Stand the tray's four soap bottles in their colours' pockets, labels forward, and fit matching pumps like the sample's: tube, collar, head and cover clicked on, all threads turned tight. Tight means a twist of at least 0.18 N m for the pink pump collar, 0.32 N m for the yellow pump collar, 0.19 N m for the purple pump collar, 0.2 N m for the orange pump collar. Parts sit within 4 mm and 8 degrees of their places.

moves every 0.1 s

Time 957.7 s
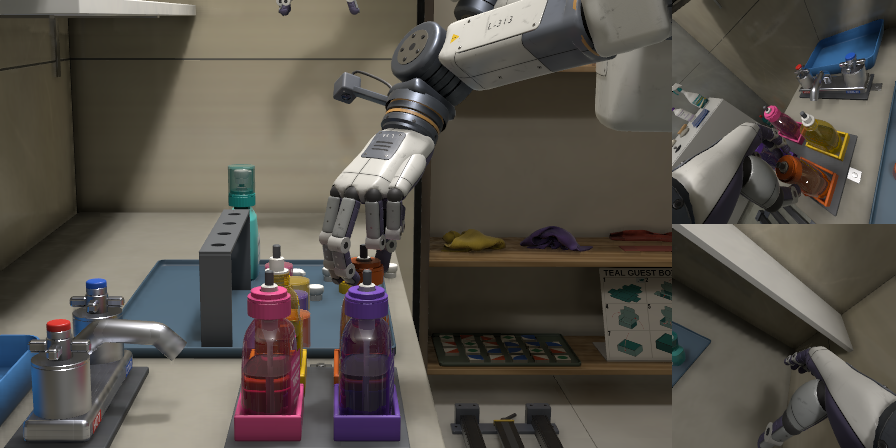C511 R494495693500600500401500517096t515488623i521606624m504606625r487607622l472604602e569493735 L507560508500600501560500580046t515484624i524423625m507423625r490460566l479461559e578492469

Re500498501 L500501500500438499500e434487520
L501502500500438499500
L500500500499438499500e452491522
L500500501500448498500t500495500i500505500m500505500
L500500502500465499500
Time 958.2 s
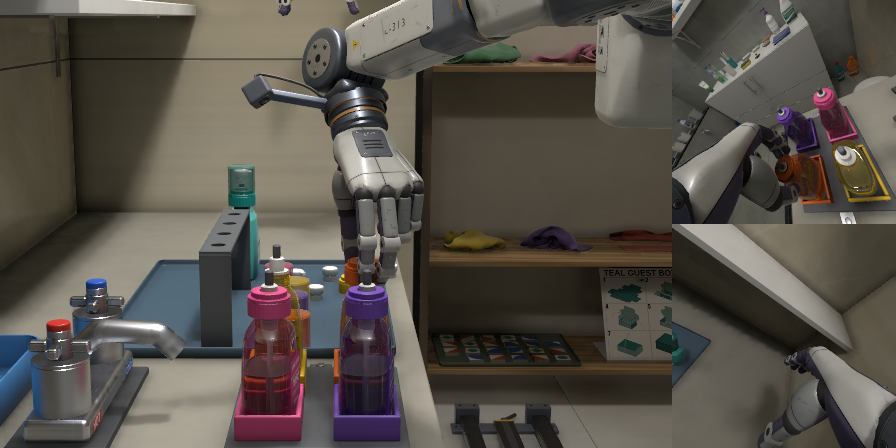C511 R493495693500600500401500517096t515488623i521606624m504606625r487607622l472604602e569493735 L507560508499600500468500595044t515483624i524424625m507424625r490460566l479461559e554487478

L501500501500483499500t500495500i500505500m500505500
L501500500500494499500t500496500i500505500m500505500
Lt500496500i500505500m500505500
Lt500501500i500501500m499500500
Lt501488498i499505499m499504499r500500499
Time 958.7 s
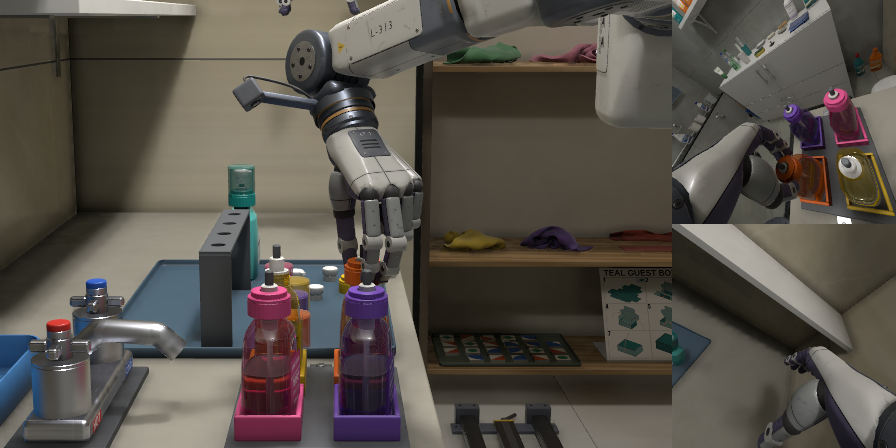C511 R494495693500600500401500517096t515488623i521606624m504606625r487607622l472604602e569493736 L507560508501600500454501589035t515479625i524430626m506429625r490460566l479461559e552488480

Lt502476493i498510497m499510496r500500497l500500498
Lt503469489i498515495m500514494
Lt503471490r500500497l501500497
L500500500500502500500t502471490i498517495m500516494r500500497
L500501500500512500500l501499498
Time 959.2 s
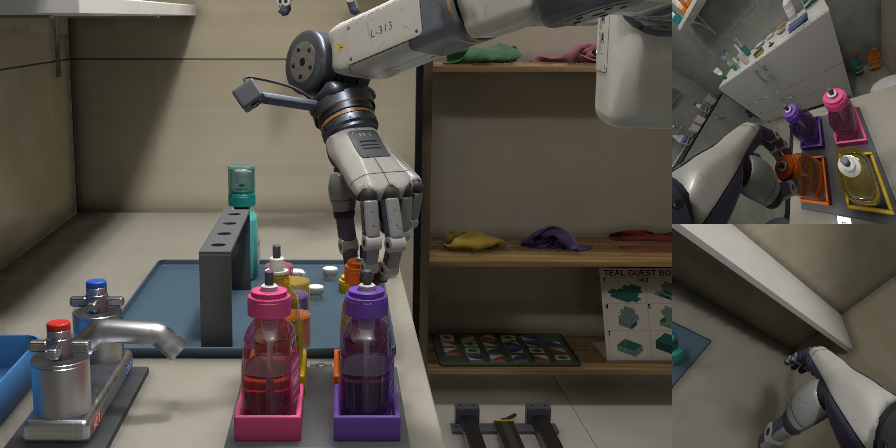C511 R493495693500600500401500517096t515488623i521606624m504606625r487607622l472604602e570493736 L507561508501600500456501590030t515476624i524431625m506431625r491460561l479461556e552488480

L501501500500525500500r500500497l500500498
L501502500501539500500
L501502500501547500500t502470490m499515495r499500497l500500498
L501502500500552500500
L501501500500554500500
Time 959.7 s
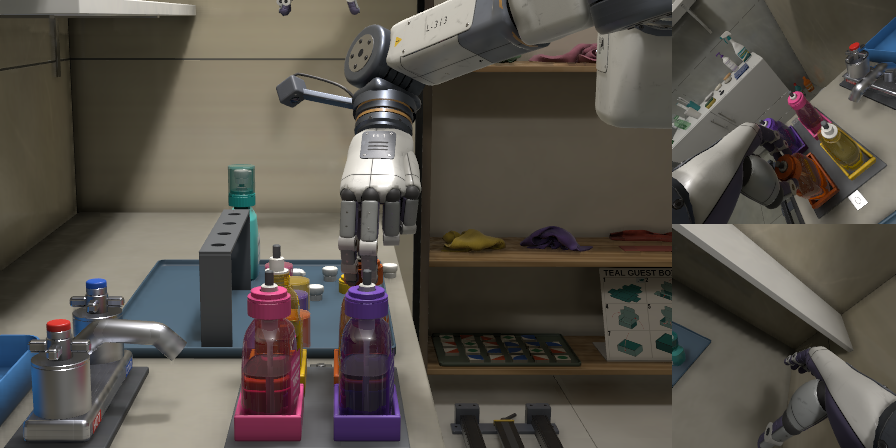C511 R494495693500600500401500517096t515488623i521606624m504606625r487607622l472604602e570493736 L507561508500600500521500598030t516476624i524431625m505431625r490460558l479460553e562489474

L501502500500554500500r500499499l500499498
L501502500500554500500
L501502500500553500500
L501502500501553500500r500498499l500499499
L501502500501554500500
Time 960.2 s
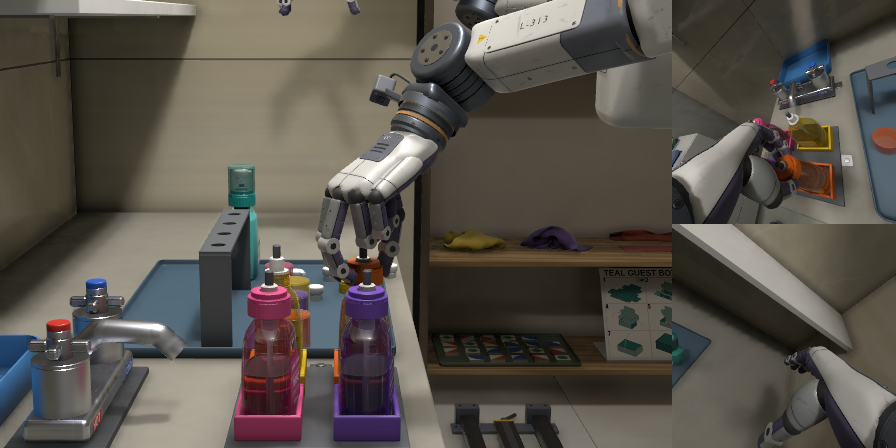C511 R494495693500600500401500517096t515488623i521606624m504606625r487607622l472604602e570493736 L507561509501600500584499555030t515476624i524431625m505431625r490459557l478459551e588491468

L501502500501554500500
L501502500501554500500
L501502500501553500500
L501502500503550500500
L500502500505548499500
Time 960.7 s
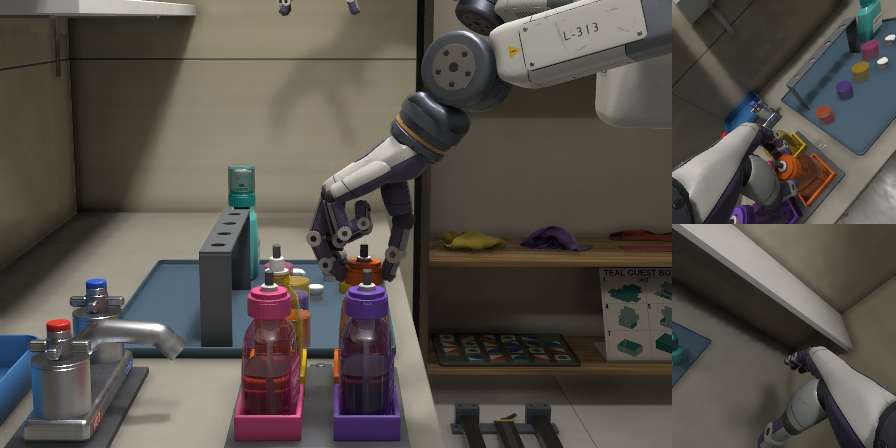C511 R494495693500600500401500517096t515488623i521606624m504606625r487607622l472604602e570493736 L507561509501600500594499466030t515476624i524431625m505431625r490458556l478458551e601488468

L500502500503550499500
L500502499499557501500
L500502499499560502500t501470490m501515495r499499500
L500502500500558501500
L500502500501555500500
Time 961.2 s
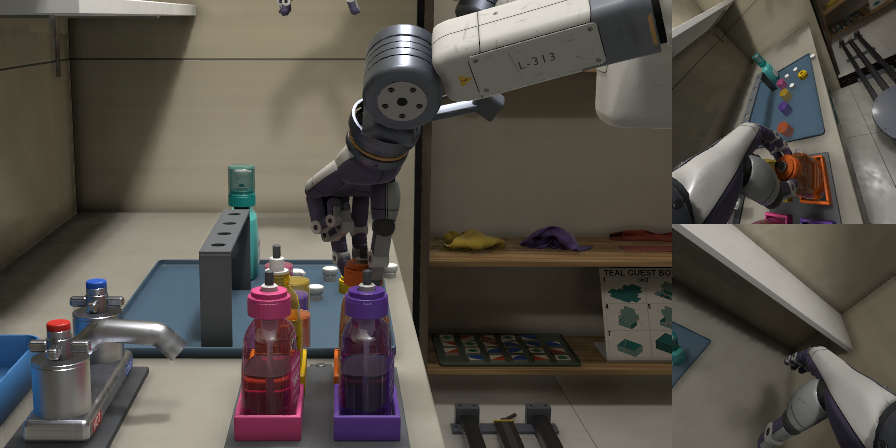C511 R494495693500600500401500517096t515488623i521606624m504606625r487607622l472604602e570493736 L507561508500600499533499406030t515476624i524431625m506431625r489457556l478458551e589490468

L500502500501553499500
L500502500500553499500
L500502501500554499500
L500501501500554499500
L500502500500554499500
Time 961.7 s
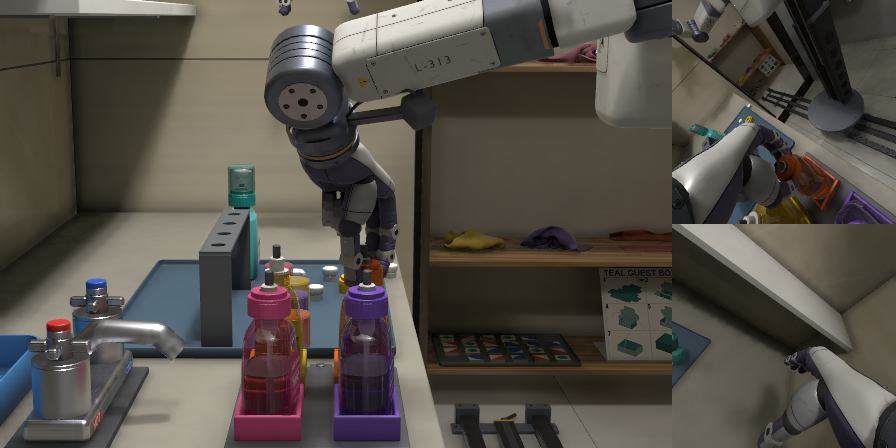C511 R494495693500600500401500517096t515488623i521606624m504606625r487607622l472604602e569493735 L507561508499600500450500414030t514476624i524431625m506431625r489457556l478458551e569491472

L500502500500553499500
L500501500499548499500
L500501500499542499500
L500502500499537499500
L501502499500535499500t496469489i498516496m500513495
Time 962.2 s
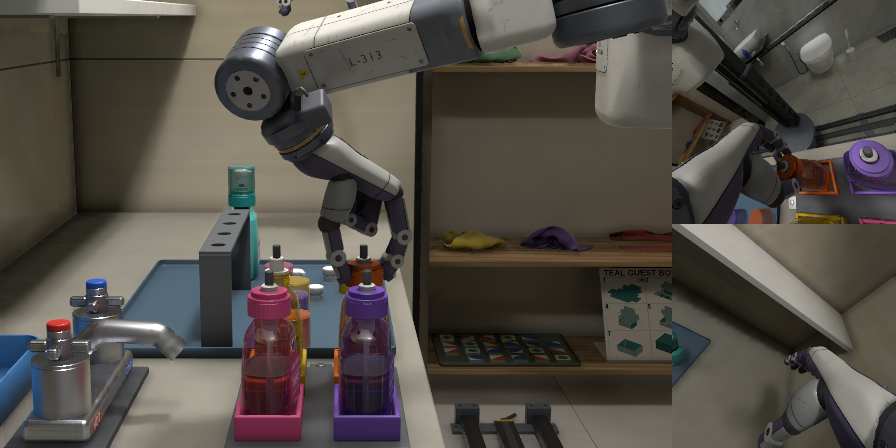C511 R494495694500600500401500517096t515488623i521606624m504606625r487607622l472604602e569493736 L507561509499600500408499462030t521476624i524431625m506433625r489457556l478458551e555493478

L501502499500529499500t492469489m500512495
L500501499500499500500
Lt487470489i499517495
hold
L500501500
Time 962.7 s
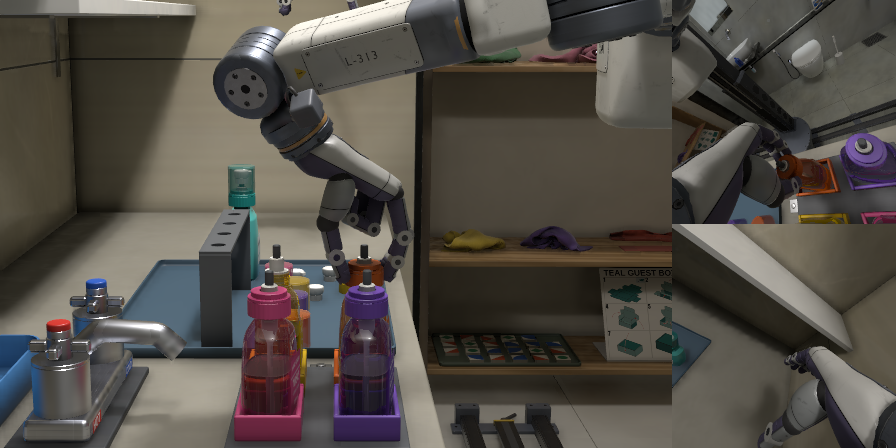C511 R494495693500600500401500517096t515488623i521606624m504606625r487607622l472604602e569493735 L507561509499600501405499470029t521476624i524430625m505432625r489457556l478458551e554493478

Lt489470489
Lt494473491i498515496m501511496
Lt494488497i499507498m501505498
Lt500501500i500499500m500499500
Lt500502500i500498500m500497500
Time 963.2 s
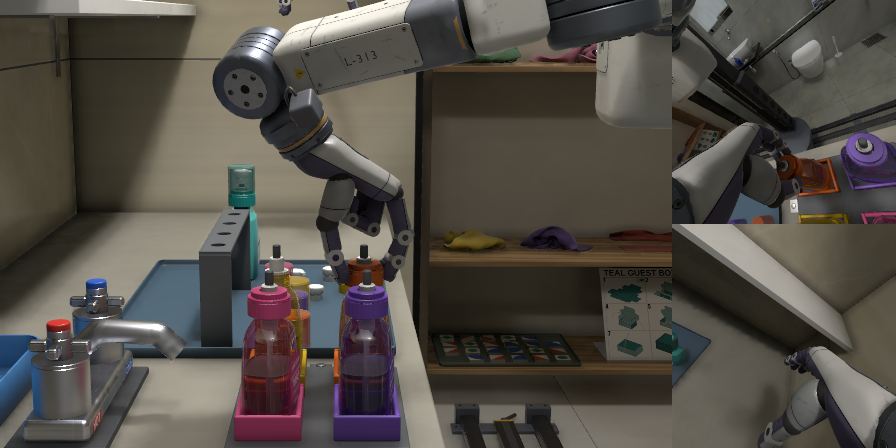C511 R494495693500600500401500517096t515488623i521606624m504606625r487607622l472604602e570493736 L507561509499600500405499470032t522478624i523429625m505432625r489457556l478458551e554493478

Lt499504500i500496500m500495500
Lt496506500i500494500m500493500r500501502l500501501
Lt494505500i500497500m501494500r500502506l501502505
Lt495502500m501497500r500501504l501501504
Lt497502500i500498500m501497500r501503504l501501506
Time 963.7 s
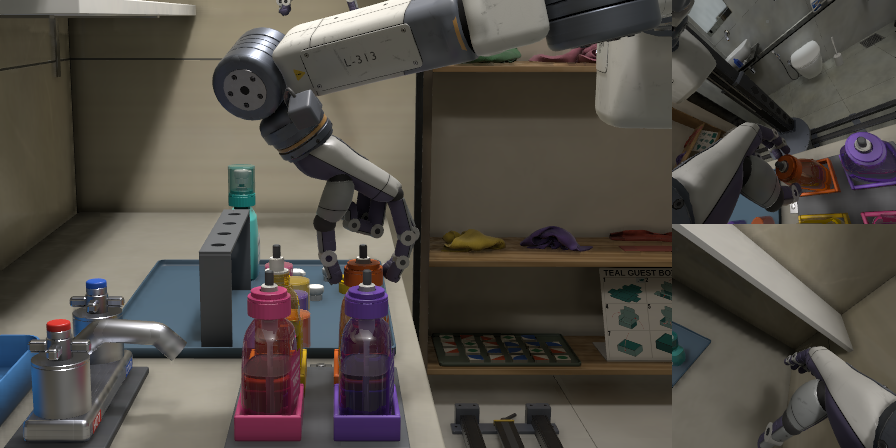C511 R494495693500600500401500517096t515488623i521606624m504606625r487607622l472604602e569493735 L507561509499600500404500471044t516483624i523424625m506424625r490459561l478460555e554493478

L500493500t499503500i500497500m500497500r501502504
L500484500r500501504l500501504
L500473502500499500500r500499503l500500502
L501466506500498500500
L500469517500495500500
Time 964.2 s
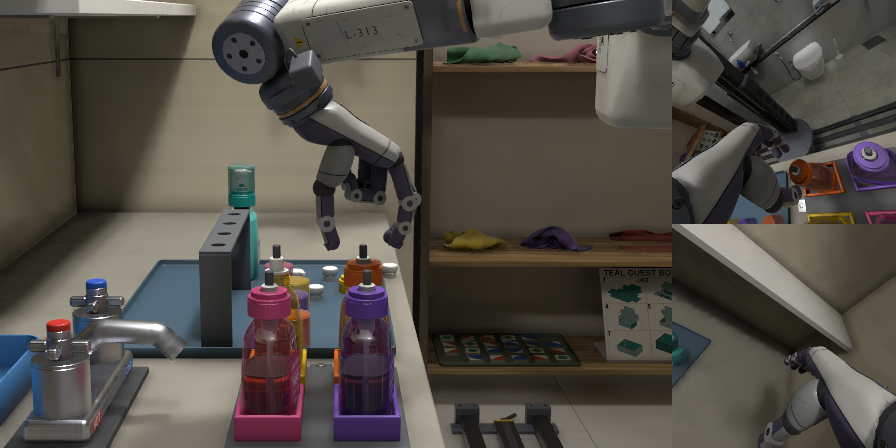C511 R494495693500600500401500517096t515488623i521606624m504606625r487607622l472604602e569493736 L507551510499600500405499469050t515486624i523421625m506421625r490460566l479461560e555491478

L500480530500492500500
L500496546500487500500e489497505
L500508559500483500500
L500516567500479499500
L500521569501476499500
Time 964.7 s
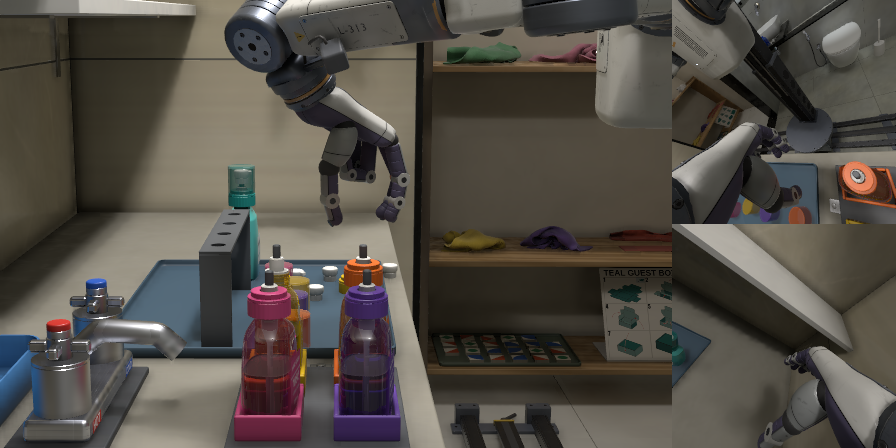C511 R494495693500600500401500517096t515488623i521606624m504606625r487607622l472604602e569493735 L507552534500600499415499447050t515486624i523421625m506421625r490460566l479461560e551491480

L500523569501473500500
L499524568501472501500e483506512
L500524569501471500500
L500524570501471500500
L500524570501472500500
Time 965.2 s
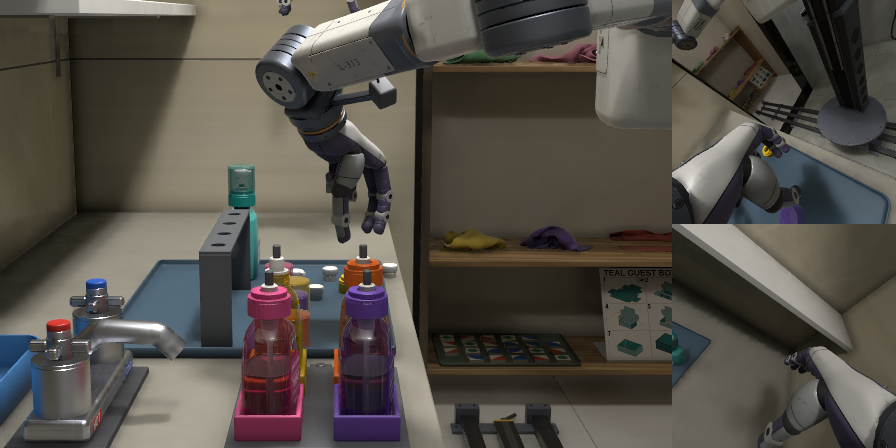C511 R494495693500600500401500517096t515488623i521606624m504606625r487607622l472604602e569493735 L507563567501600499447500415050t515486624i523421625m506421625r490460566l479461560e542495487

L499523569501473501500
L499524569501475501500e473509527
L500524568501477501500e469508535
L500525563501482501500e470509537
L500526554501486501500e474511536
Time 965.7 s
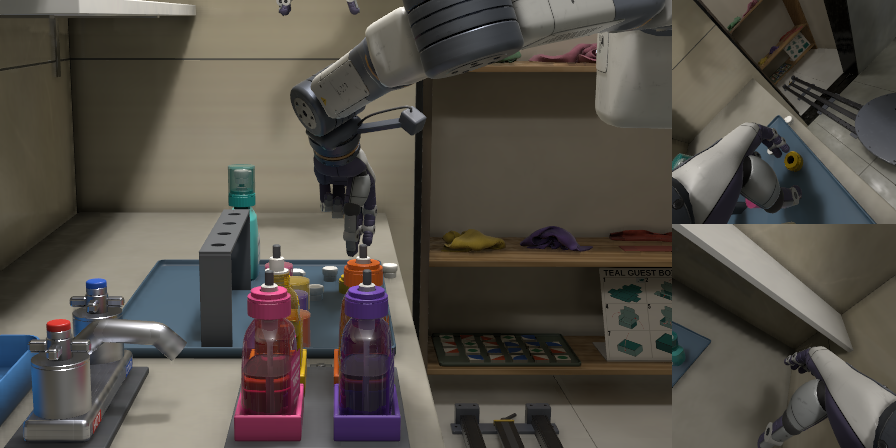C511 R494495693500600500401500517096t515488623i521606624m504606625r487607622l472604602e569493735 L507572595501600499479499402050t515486624i523421625m506421625r490460566l479461560e529499501

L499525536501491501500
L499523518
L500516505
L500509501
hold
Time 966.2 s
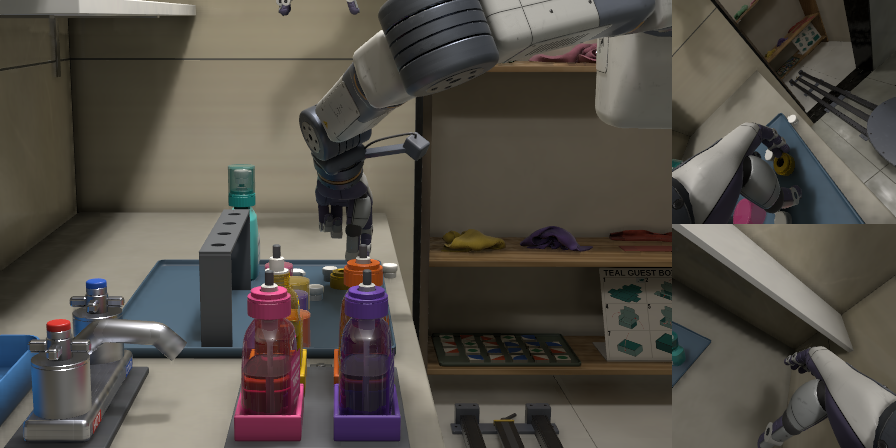C511 R494495693500600500401500517096t515488623i521606624m504606625r487607622l472604602e569493735 L507581604500600500486500401050t515486624i523421625m506421625r490460566l479461560e524504508

hold
L500500500
hold
hold
L499494503500506500500
L497488507500513500500
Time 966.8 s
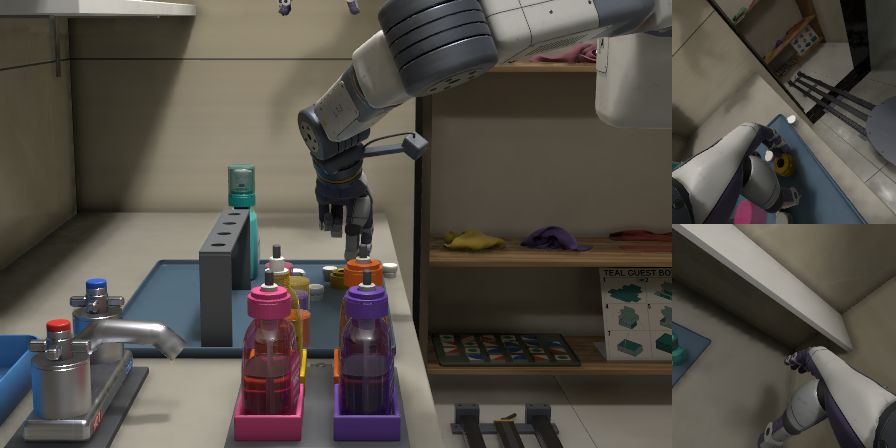C511 R494495693500600500401500517096t515488623i521606624m504606625r487607622l472604602e569493735 L507580605500600500482500402050t515486624i523421625m506421625r490460566l479461560e524504509

L493488515500523500500
L491494521499529500500
L493505518500525499500
L496512511500516499500
L499512502
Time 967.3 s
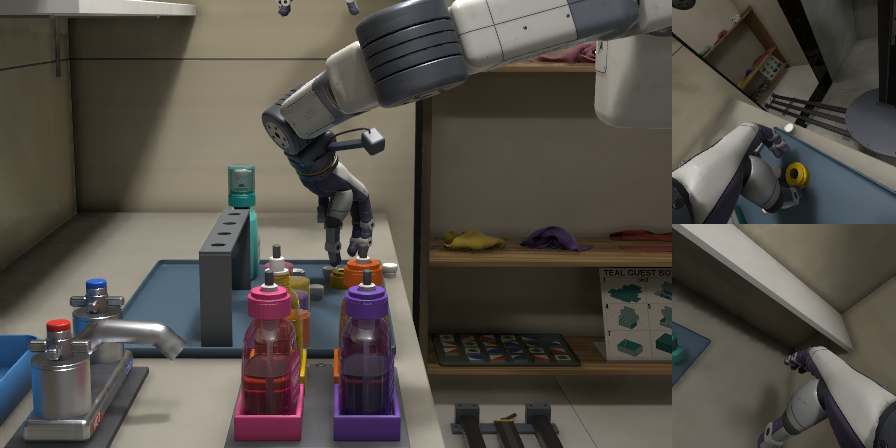C511 R493495694500600500401500517096t515488623i521606624m504606625r487607622l472604602e569493735 L504580612501600500451500413050t515486624i523421625m506421625r490460566l479461560e519508520

L500505500
L499501500500500501500e499497501
Le499497501
hold
L500500500
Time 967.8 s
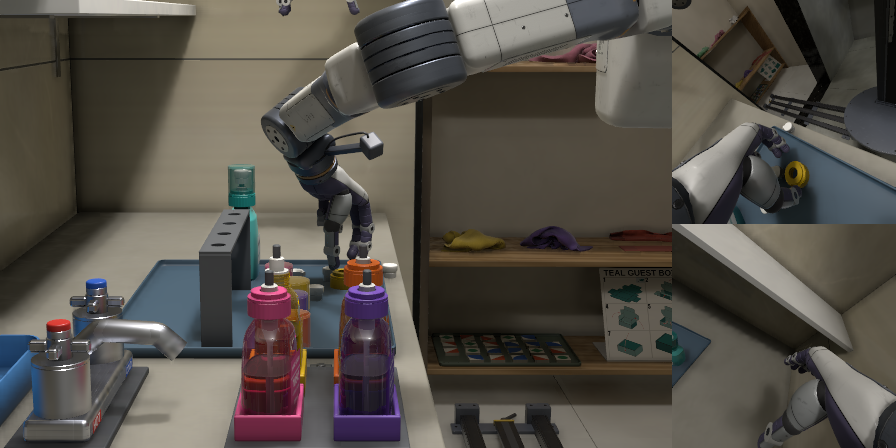C511 R493495693500600500401500517096t515488623i521606624m504606625r487607622l472604602e570493736 L504581612500600500449500414050t515486624i523421625m506421625r490460566l479461560e519508522

hold
hold
L499507499
L497513498t500494500i500505500m500504500
L498519498
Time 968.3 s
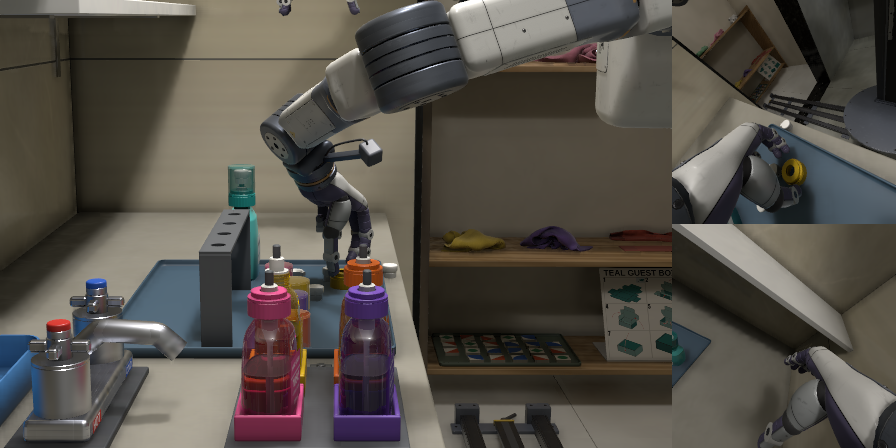C511 R494495693500600500401500517096t515488623i521606624m504606625r487607622l472604602e570493736 L504584611500600500449500414045t515483624i523424625m506423625r490460566l479461560e519510522

L499518499i500505500m500504500
L500513500t499496500i500505500m500504500
Lt499496500i500505500m500504500
Lt500496500i500505500m500504500
L500500500t500501500i500502500m500504501
Lt500499500i500501500m500499501
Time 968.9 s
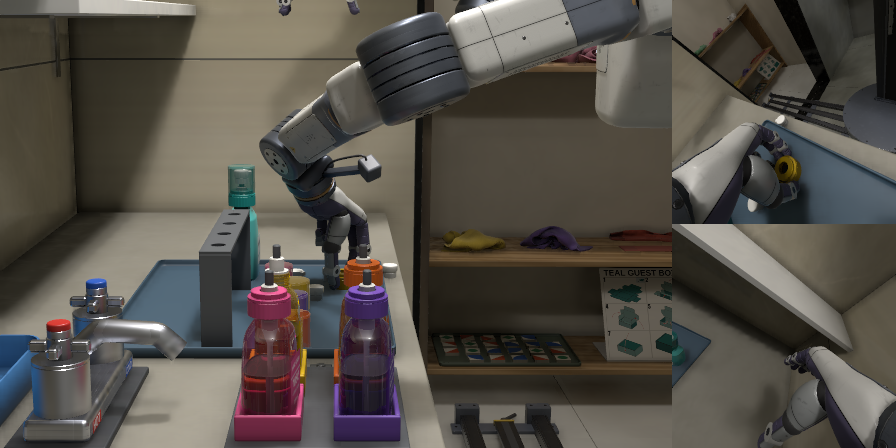C511 R494495693500600500401500517096t515488623i521606624m504606625r487607622l472604602e570493736 L504588611500600500449500414035t515480625i523430626m506429626r490460566l479461560e519513523

Lt501487498i500506499m500504499r500500499l500500499
Lt502475493i499511497m500509496r500500497l501500497
L500496499500498500500t503468489i498516495m500514494
L500488497500495500500t503470490r500500497l501500497
L498478488500487500500t503470490i498518495m500516495r500500497e504482479
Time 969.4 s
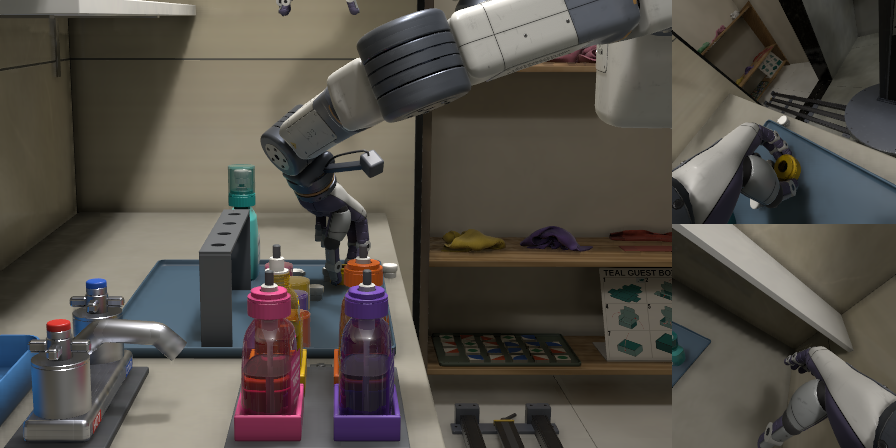C511 R493495693500600500401500517096t515488623i521606624m504606625r487607622l472604602e570493736 L503586611500600500453500412030t515476624i524431625m506430625r490460562l479461556e520512522

L497469474500476500500l500500498e513472459
L496465460500464500500m500515495r500500497l500500498e523466445
L496466454500456500500e531464441
L496470454501453500500i497516495r500499497l500499498
L495474457501452500500
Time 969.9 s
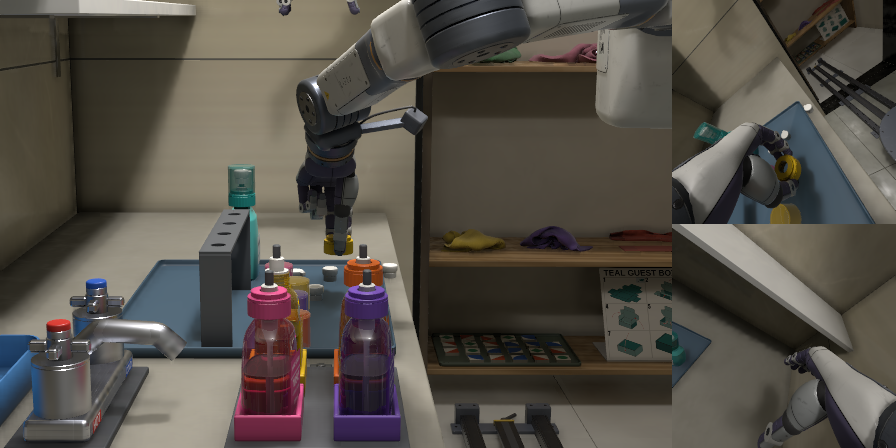C511 R494495693500600500401500517096t515488623i521606624m504606625r487607622l472604602e570493736 L501571592499600500513500401030t515476624i525432625m506430625r491459558l479460553e530497499

L494477460500453499500e537490461
L493480461500452499500t504469489r499499499l500499498
L493481461500450499500
L492480459500447500500
L491479458500444500500r500499499l500499500
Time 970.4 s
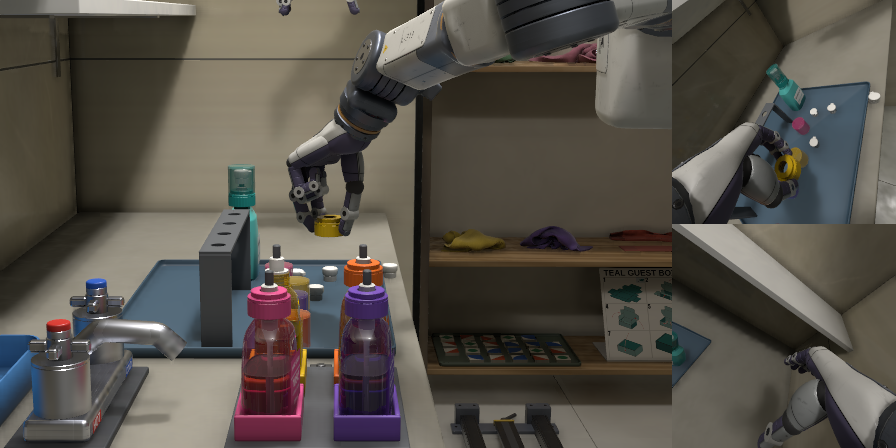C511 R494495693500600500401500517096t515488623i521606624m504606625r487607622l472604602e569493736 L498561573501600500581500441030t515476624i525432625m506430625r490458557l478459551e546495484

L490480456499441500500
L490481455499440500500e502495498
L490481454499440500500
L490481454499439500500
L490483454499440500500
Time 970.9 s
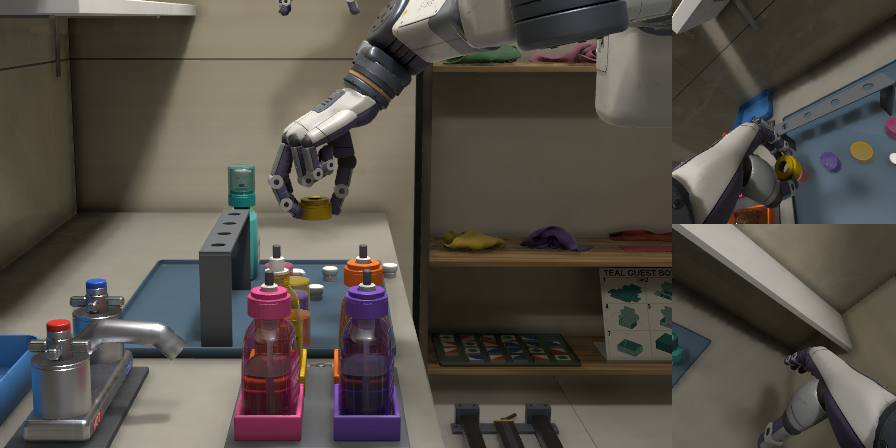C511 R494495693500600500401500517096t515488623i521606624m504606625r487607622l472604602e570492736 L494552552500600501594500533030t515476624i525432625m506430625r490458556l478458551e549493482

L489484452499439499500
L489484449499439499500e486496510
L489484447499440499500e490495506
L488485443499441499500e492495506
L487487440500443499500t505469489r500499499e496492502
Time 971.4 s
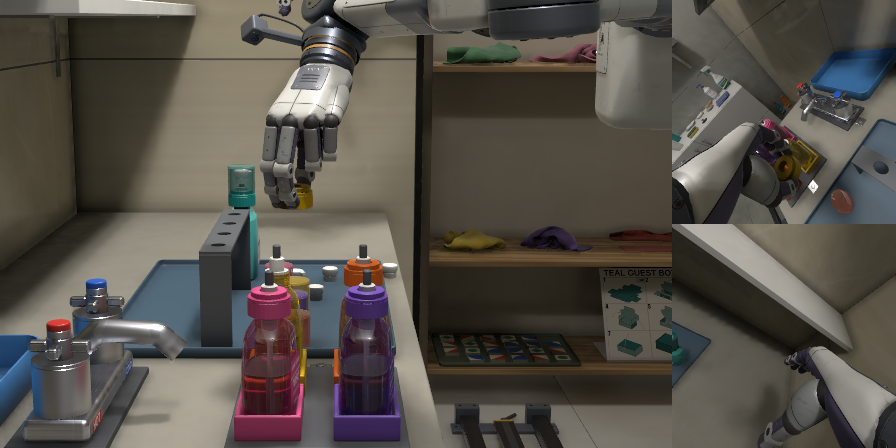C511 R494495693500600500401500517096t515488623i521606624m504606625r487607622l472604602e569493735 L489545530499600500535500594030t515476624i525432625m506430625r490458556l478458551e544492485

L488491441500449499500e497486501
Re500499500 L490498449500460499500e500488500
L493504462499473499500e500495500
L496511479499486499500e499501501
L498512492500494500500
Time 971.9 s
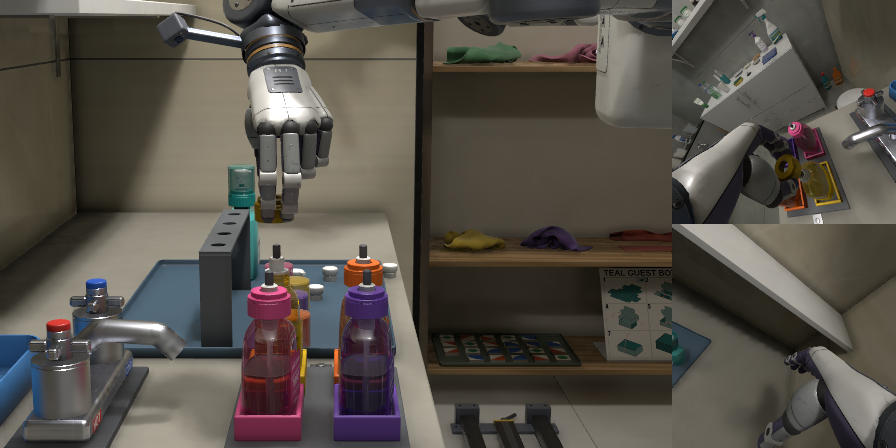C511 R494495693500600500401500517096t515488623i521606624m504606625r487607622l472604602e570493736 L484545508500600500476500597030t516476624i525432625m506430625r490457556l478458551e544489485

L499509499500498500500
L500504500
hold
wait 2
L501506501i497517495
L501511501
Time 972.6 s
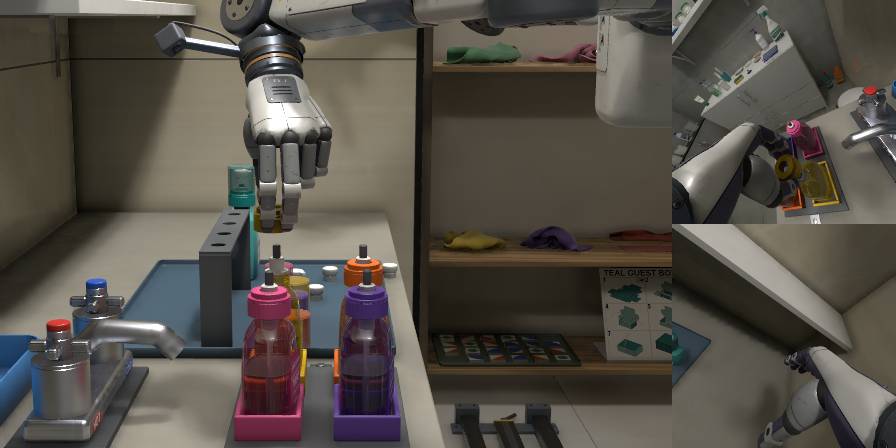C511 R494495693500600500401500517096t515488623i521606624m504606625r487607622l472604602e570492736 L484548508500600500475500597030t516476624i525432625m506430625r490457556l478458551e544489485

L501516502
L501517502500500501500
L501517502
L501515501
L500513500
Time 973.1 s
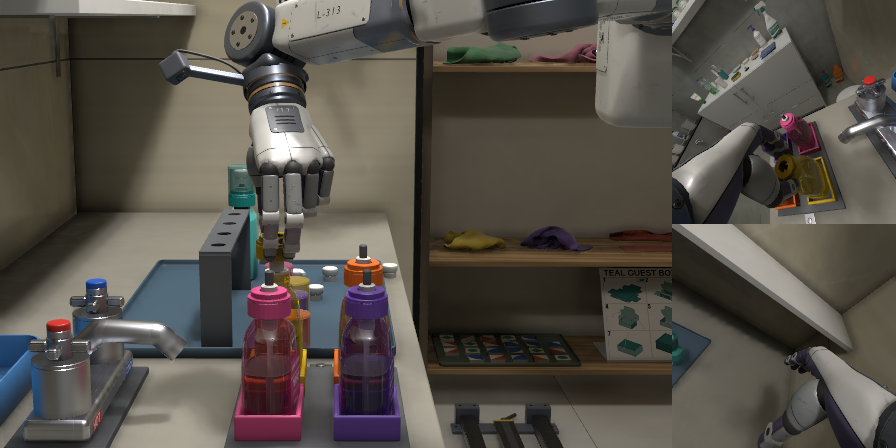C511 R493495693500600500401500517096t515488623i521606624m504606625r487607622l472604602e570492736 L485554509500600500475500597030t516476624i524432626m506430625r490457556l478458551e543492486

L500511500
L500507500
hold
L501501499
L501501498
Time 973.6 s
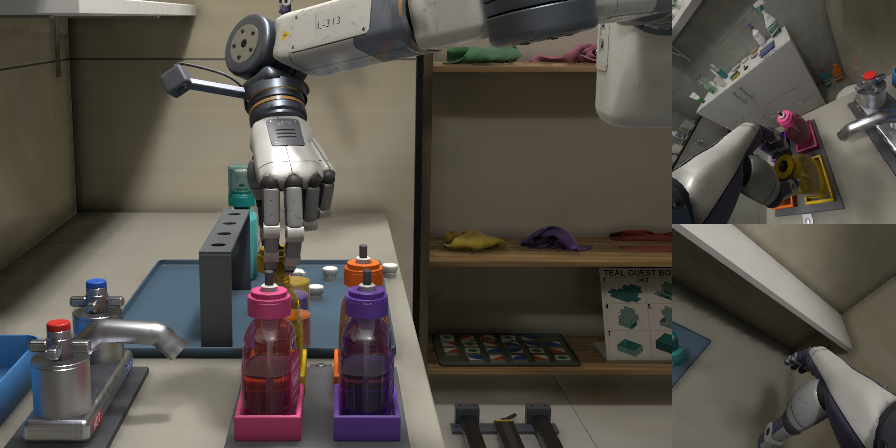C511 R494495693500600500401500517096t515488623i521606624m504606625r487607622l472604602e570492736 L485558509499600500475500597030t516476624i524432626m506430625r490457556l478458551e543493486

hold
hold
L500503499
L500505499
hold
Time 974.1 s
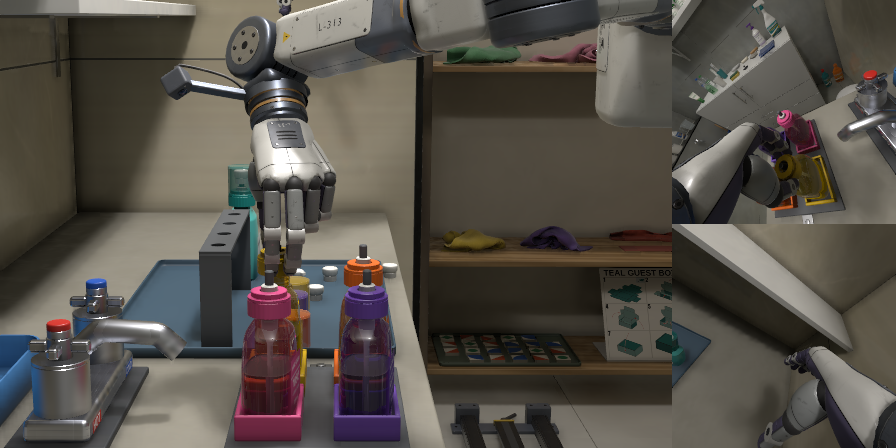C511 R494495693500600500401500517096t515488623i521606624m504606625r487607622l472604602e570492736 L485559508500600500475500597030t516476624i524432626m506430625r490457556l478458551e543493486

hold
hold
hold
hold
L500501500500504500500
L500504500500512500500
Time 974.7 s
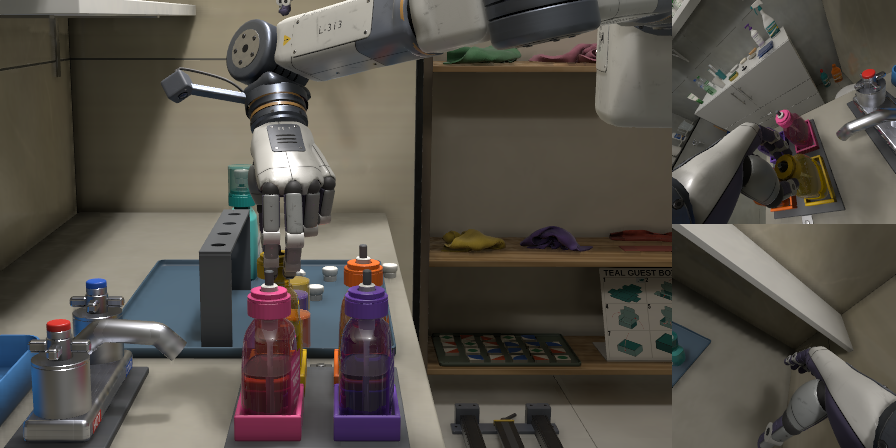C511 R493495693500600500401500517096t515488623i521606624m504606625r487607622l472604602e570492736 L485559508500600500476500597030t516476624i524432626m506430625r490457556l478458551e544493485

L500506500500525500500
L500505500500539500500
L500503500500549500500t502469489i497518494m500514495
L501502500500554500500
L501502500500555500500
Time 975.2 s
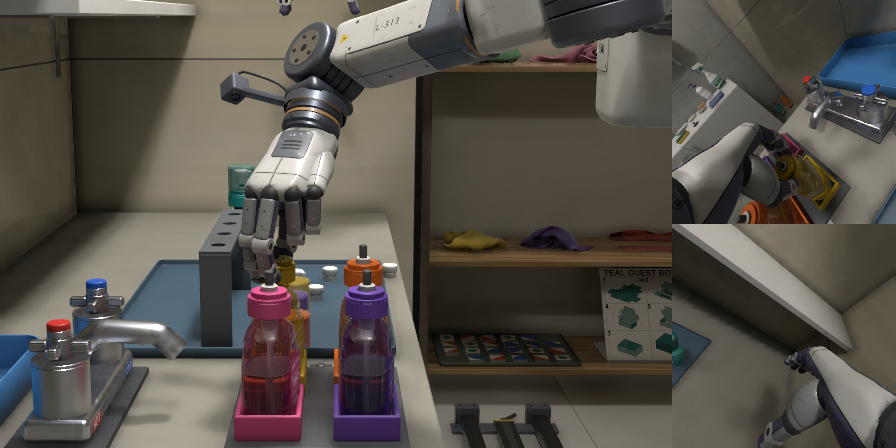C511 R494495693500600500401500517096t515488623i521606624m504606625r487607622l472604602e570492736 L485560508500600500544500590030t517476624i524432625m507430625r490457556l478458551e555492478

L501502500500556500500
L501502500500556499500
L501502500500556499500
L501502500500556500500
L501502500501555500500
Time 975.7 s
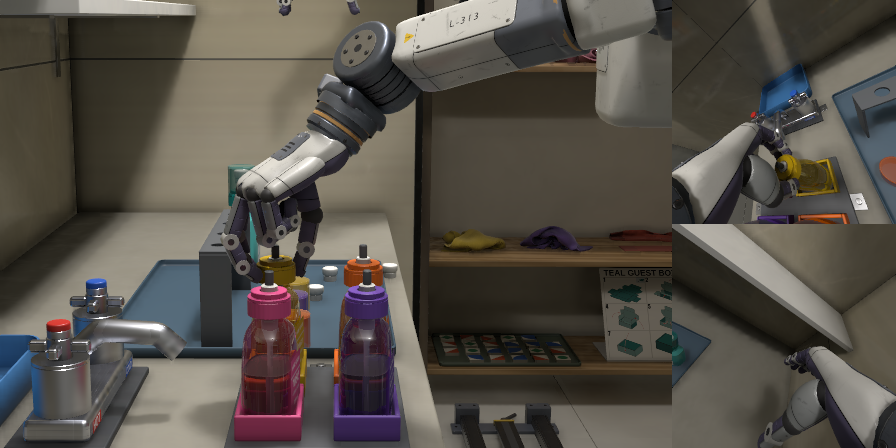C511 R494495693500600500401500517096t515488623i521606624m504606625r487607622l472604602e570492736 L485560508500600499598500521030t516476624i524432625m507430625r490457556l478458551e575490470

L501502500501555500500
L501502500504550499500
L501501501507546498500
L501502501506547497500
L501502500501555500500
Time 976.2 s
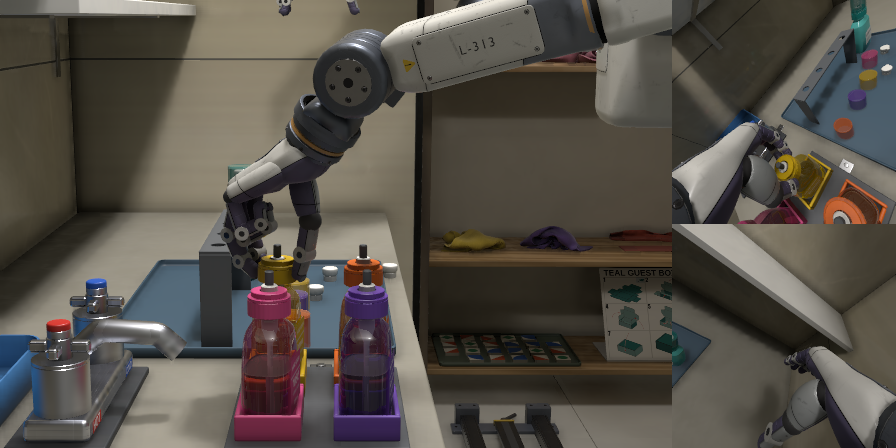C511 R494495693500600500401500517096t515488623i521606624m504606625r487607622l472604602e570492736 L485560509504600504584499445030t516476624i524432625m507430625r490457556l478458551e579490469

L500503499497564504500
L500503499497565504500
L500502499499561502500
L500502500500557500500
L500502500500555499500
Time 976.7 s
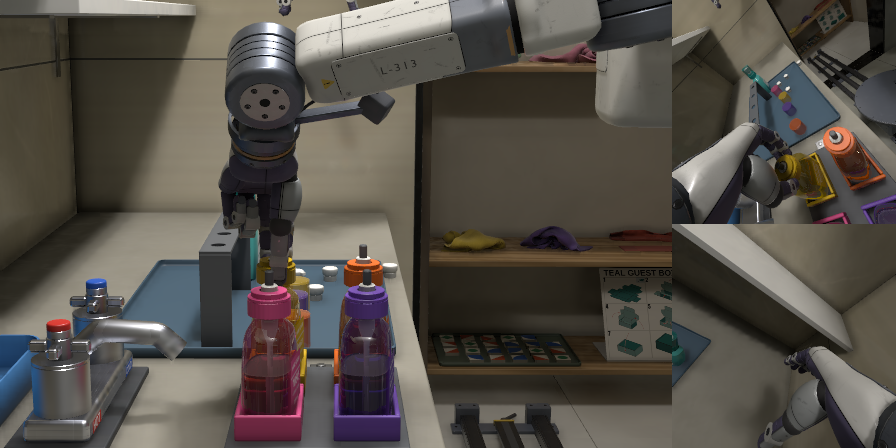C511 R494495693500600500401500517096t515488623i521606624m504606625r487607622l472604602e570492736 L485561508499600500501500400030t516476624i524432625m507430625r490457556l478458551e562493475

L500502500500555499500t501469489i497517495m499513496
L500502500500556499500
L500502500499556499500
L500502501499555499500
L500502501499555499500
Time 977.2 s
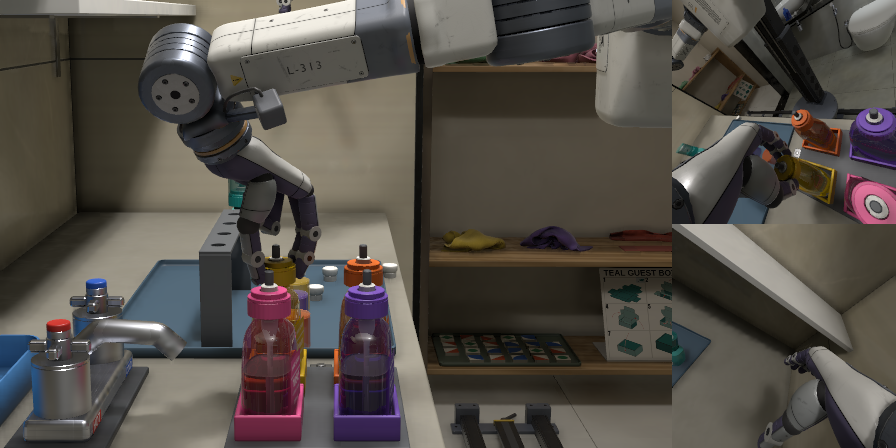C511 R494495693500600500401500517096t515488623i521606624m504606625r487607622l472604602e570492736 L485561508499600501423499436030t515476624i523432625m506430625r490457556l478458551e543497486

L500502501499556499500
L500501501499556499500
L500501501499555499500
L500502501499553499500
L500502500499538500500
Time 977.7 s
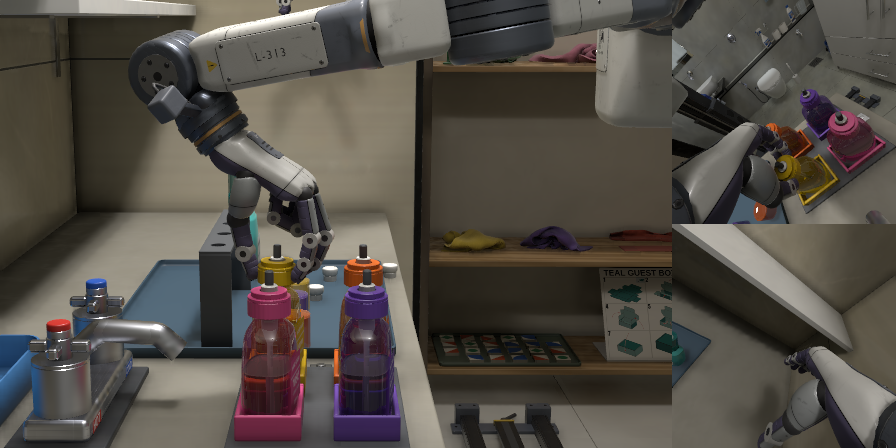C511 R493495693500600500401500517096t515488623i521606624m504606625r487607622l472604602e570492736 L485561508500600501401500510030t516476624i523432625m506430625r490457556l478458551e535497493

hold
L500501500
hold
hold
Lt500482496i499510498m500507498
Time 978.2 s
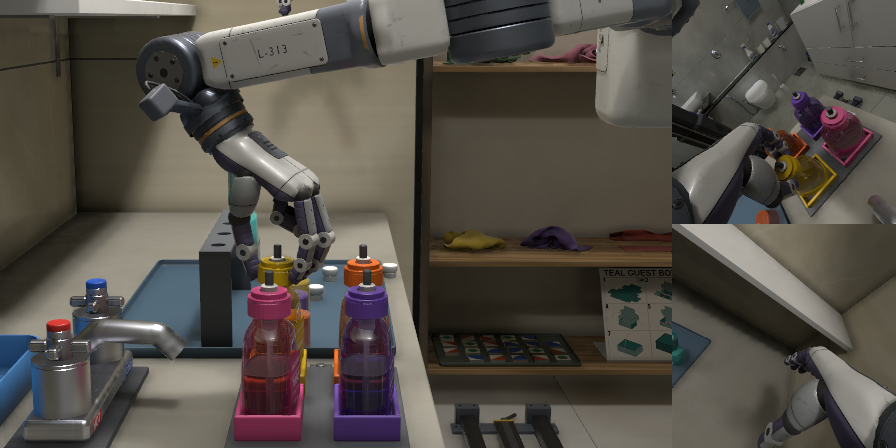C511 R494495693500600500401500517096t515488623i521606624m504606625r487607622l472604602e570492736 L485561508499600500404499526030t515476624i523432625m506430625r490457556l478458551e535497493

Lt500498500i500501500m500501500
Lt500502500i500498500m500498500
Lt500503500i500496500m500496500
hold
hold
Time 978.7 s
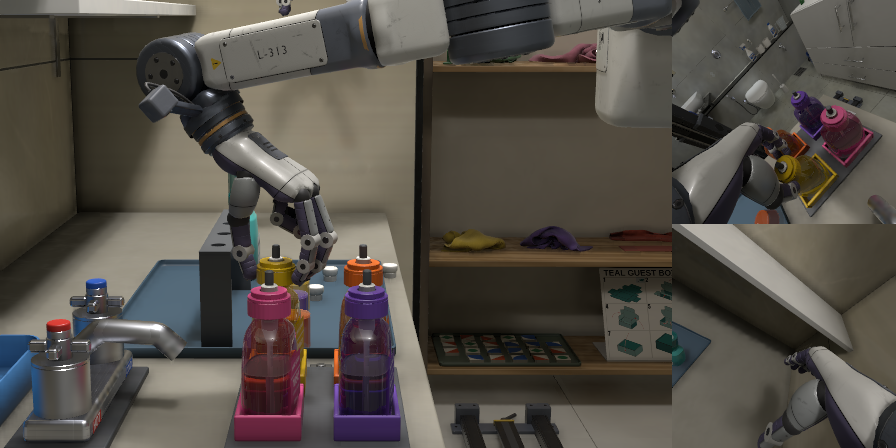C511 R493495693500600500401500517096t515488623i521606624m504606625r487607622l472604602e570492736 L485561508500600500404500526039t516480625i523428626m506426625r490457556l478458551e535497493

L500500500500498500500t500506500i500495500m500496500r500501502l500501501e498496501
L500499500500494499500t500505500r500502506l501502505e497493502
L500498499500481500500t500503500r500501504l500501503
L500499499500463500500r500503504l501501505e502499498
L500500499500447500500t500499500r500502504l500501504
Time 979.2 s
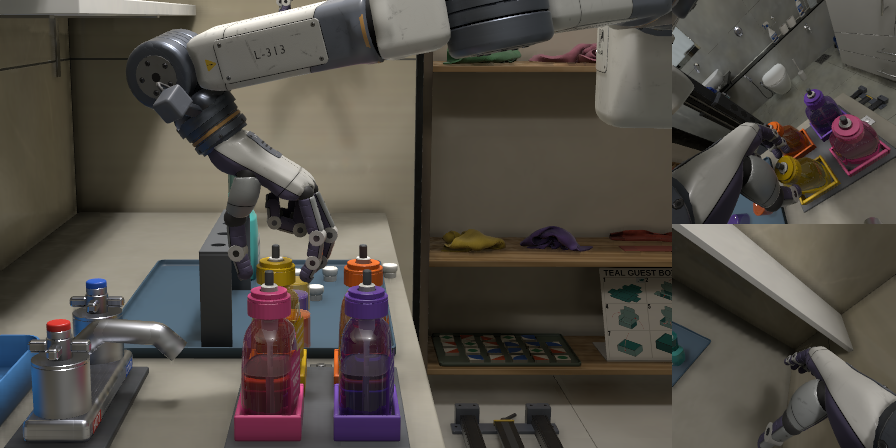C511 R493495693500600500401500517096t515488623i521606624m504606625r487607622l472604602e570493736 L485561508500600500400500504047t515485625i523423626m506423625r490459561l478460555e535496493

L500501499500440500500
L501500499500438500500
L501500499501439500500r500500502l501500501e528500476
L500499500501439501500
L500500500500439501500r500499501
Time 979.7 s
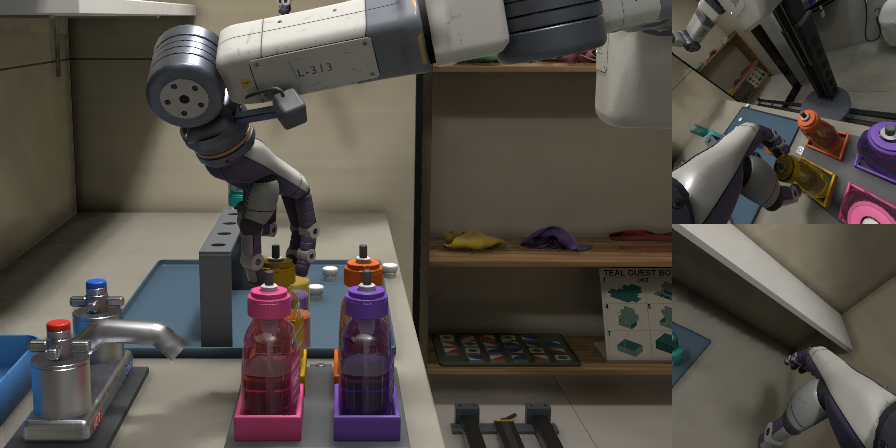C511 R493495693500600500401500517096t515488623i521606624m504606625r487607622l472604602e570492736 L485561508500600500442500419046t515484625i523423626m506423625r490461565l479461559e545496485

L501500500500439501500r500499501
L501500500501438501500
L501499500501438501500
L500499500500438501500
L501499500500442501500
